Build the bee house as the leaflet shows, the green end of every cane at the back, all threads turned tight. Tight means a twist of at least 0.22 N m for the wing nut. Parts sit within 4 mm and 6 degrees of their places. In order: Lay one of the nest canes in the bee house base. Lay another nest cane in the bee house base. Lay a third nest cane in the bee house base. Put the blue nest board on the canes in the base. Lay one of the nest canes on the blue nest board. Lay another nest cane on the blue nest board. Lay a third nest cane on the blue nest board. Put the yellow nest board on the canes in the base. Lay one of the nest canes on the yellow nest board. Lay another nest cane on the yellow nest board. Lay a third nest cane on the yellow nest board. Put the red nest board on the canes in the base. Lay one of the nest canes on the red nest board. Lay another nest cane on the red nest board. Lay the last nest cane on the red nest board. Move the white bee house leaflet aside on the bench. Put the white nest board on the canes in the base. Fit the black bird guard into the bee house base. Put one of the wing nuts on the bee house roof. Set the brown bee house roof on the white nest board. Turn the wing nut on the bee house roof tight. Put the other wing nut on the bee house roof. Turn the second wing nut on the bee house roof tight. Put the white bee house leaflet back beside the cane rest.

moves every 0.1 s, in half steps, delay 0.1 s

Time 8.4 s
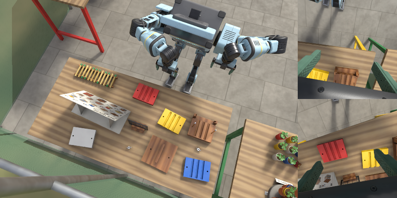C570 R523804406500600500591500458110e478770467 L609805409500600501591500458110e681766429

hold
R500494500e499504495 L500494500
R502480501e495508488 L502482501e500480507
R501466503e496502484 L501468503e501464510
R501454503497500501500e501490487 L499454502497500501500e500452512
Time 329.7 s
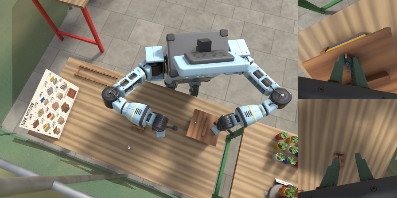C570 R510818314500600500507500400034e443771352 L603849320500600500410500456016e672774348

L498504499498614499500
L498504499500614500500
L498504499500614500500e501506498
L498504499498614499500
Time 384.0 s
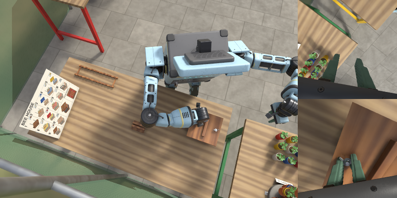C570 R571848333500600500599500513016e494783326 L671808330500600500494500600034e707773396

R500500500500612500500
R500500500500612500500e502494501
R500500500499612502500
R500500500499612502500
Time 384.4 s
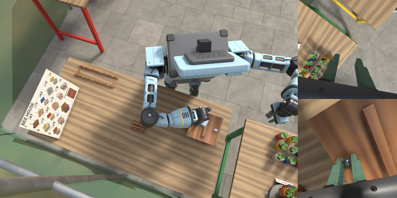C570 R571848333500600500575500434016e494783326 L671808330500600500494500600034e707773396

R501500498498612499500
R501500498498612499500
R501500498498612499500
R501500498500614500500e502494501
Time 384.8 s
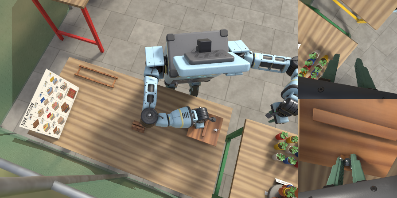C570 R571848333500600501500501400016e494784326 L671808330500600500494500600034e707773396

R501502498500614500500
R501502498497612501500
R501502498497612501500
R501502498500612500500
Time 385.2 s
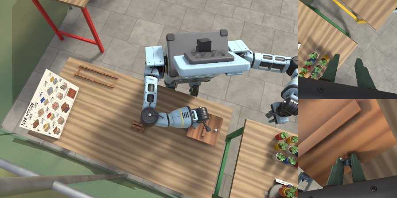C570 R571848333500600500418500443016e494783326 L671808330500600500494500600034e707773396

R501502498500612500500e500494500
R501502498498612499500
R501502498498612499500
R501502498500612500500
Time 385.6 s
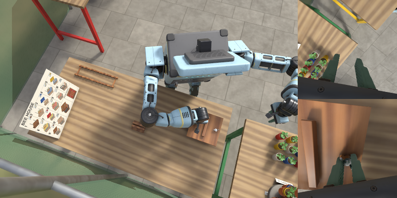C570 R571848333500600500401500514016e494782326 L671808330500600500494500600034e707773396

R501502498500612500500
R501502498500612500500e503494499
R501502498500602500500
R501502498500560500500
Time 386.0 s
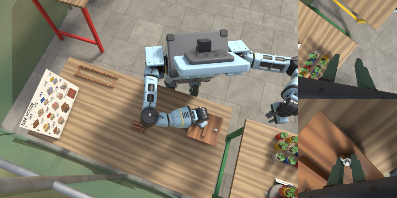C570 R571849333500600500445500583016e494782326 L671808330500600500494500600034e707773396

hold
R501502498500502500500
hold
R501502498500500500528
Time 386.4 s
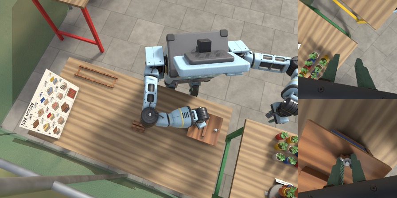C570 R571849333500600500460500592016e494782326 L671808330500600500494500600034e707773396

hold
hold
hold
R499500502500488500500
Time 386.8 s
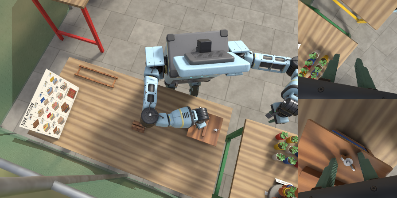C570 R571849332500600500460500592044e494782326 L671808330500600500494500600034e707773396

R499500502500448500500
R500500500500408500500
R500500500500390500500
R500500500500388500500
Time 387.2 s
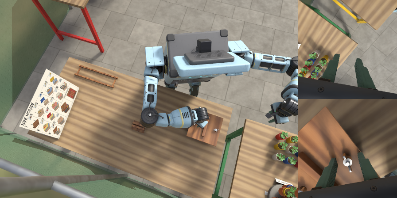C570 R571849333500600500422500563044e494783326 L671808330500600500494500600034e707773396

R500500500500388500500e502496501
R500500500500388500500
R500498500500388500500
R500500500500388500500
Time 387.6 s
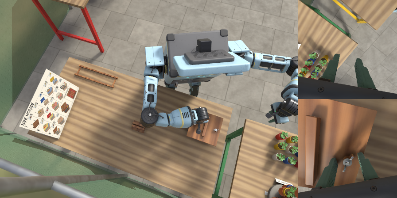C570 R571849333500600500402500482044e494782326 L671808330500600500494500600034e707773396

R500500500500388500500
R500500500502388501500
R500500500502388501500e503496499
R500500500500390500500
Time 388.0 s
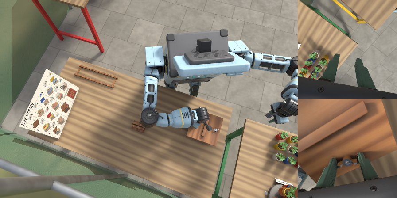C570 R571849333500600501449500414044e494784326 L671808330500600500494500600034e707773396

R500500500500388500500
R500498500501388498500
R500500500503388499500
R500500500500388500500
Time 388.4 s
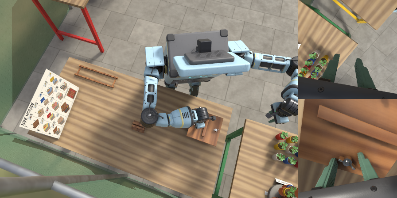C570 R571849333500600501541501409044e494784326 L671808330500600500494500600034e707773396

R500500500500388500500e504494500
R500500500500388500500
R500500500500388500500
R500500500500390500500
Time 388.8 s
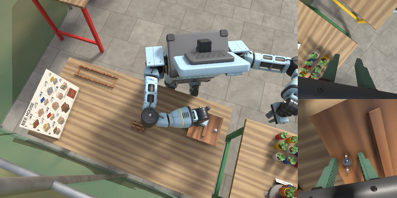C570 R571849333500600500596500471044e494784326 L671808330500600500494500600034e707773396

R500500500502390501500
R500500500502388501500
R500500500500388500500e500494500
R500500500500388500500
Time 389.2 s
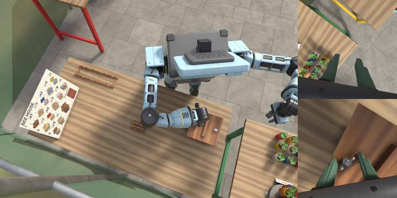C570 R571849333500600500590500543044e494784326 L671808330500600500494500600034e707773396

R500500500500388500500
R500500500500388500500
R500500500500390500500
R500500500500426500500
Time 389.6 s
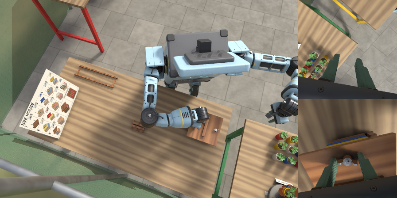C570 R571848333500600500517500599044e494784326 L671808330500600500494500600034e707773396

R500500500500472500500
hold
hold
R500500500500500500460
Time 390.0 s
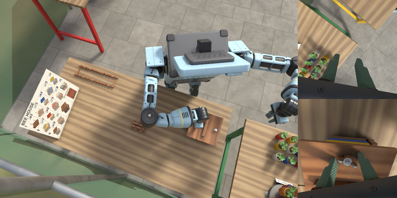C570 R571848333500600500504500600044e494784326 L671808330500600500494500600034e707773396

R500500500500500500460
R500500500500500500464
hold
hold
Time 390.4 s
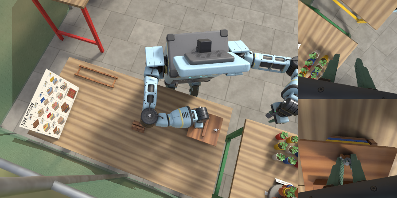C570 R571848333500600500504500600016e494784326 L671808330500600500494500600034e707773396

hold
R500500500500518500500
R500500500500562500500e502492501
R500500500500598500500
R500500500500610500500
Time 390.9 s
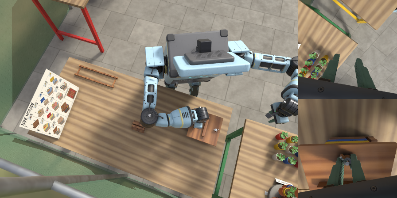C570 R571848333500600500525500597016e494784326 L671808330500600500494500600034e707773396

R500500500500612500500
R499500502500612500500
R501500503500612500500e503496499
R501500503500612500500
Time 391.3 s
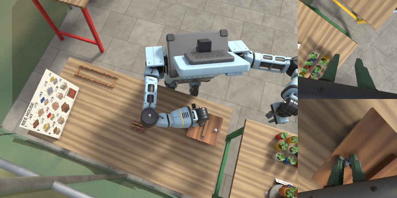C570 R571849332500600500593500536016e494784326 L671808330500600500494500600034e707773396

R501500503500612500500
R501498503500612500500
R502498501500612500500
R503498502500612500500e504494500
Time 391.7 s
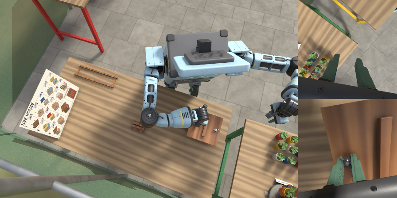C570 R570849332500600500593500463016e494784326 L671808330500600500494500600034e707773396

R503498502500612500500
R503498502500612500500
R503498502498612499500
R504498500498612499500
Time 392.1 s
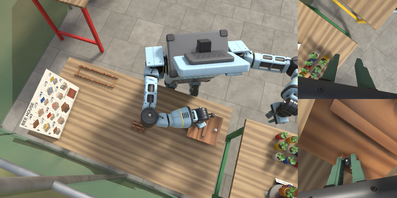C570 R570849333499600501533501406016e494783326 L671808330500600500494500600034e707773396

R504498500498612499500e502494501
R504498500498612499500
R504498500498612499500
R503498499498612499500
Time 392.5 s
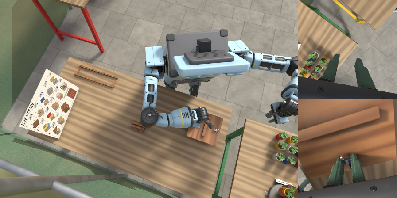C570 R570849333500600501441500419016e494783326 L671808330500600500494500600034e707773396

R503498499498612499500e503494499
R504498498498612499500
R504498498498612499500
R504498498498612499500
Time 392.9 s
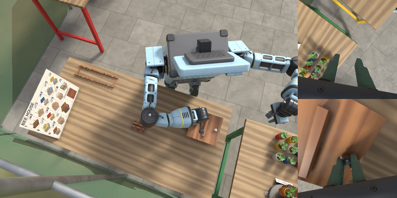C570 R571849333500600501402500480016e494783326 L671808330500600500494500600034e707773396

R501498498498612499500e502492501
R501498498498612499500
R501498498497612501500
R501498498499604502500
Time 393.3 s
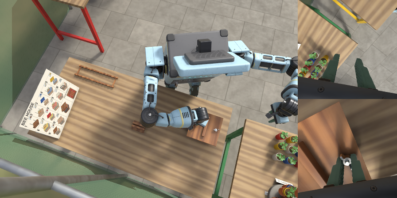C570 R571849333501600500421500561016e494782326 L671808330500600500494500600034e707773396

R501498498500564500500
R501498498500522500500
hold
hold
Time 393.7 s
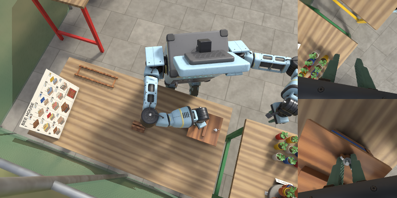C570 R571849333500600500460500591016e495782326 L671808330500600500494500600034e707773396

R500498500500500500528
hold
R500498500
hold
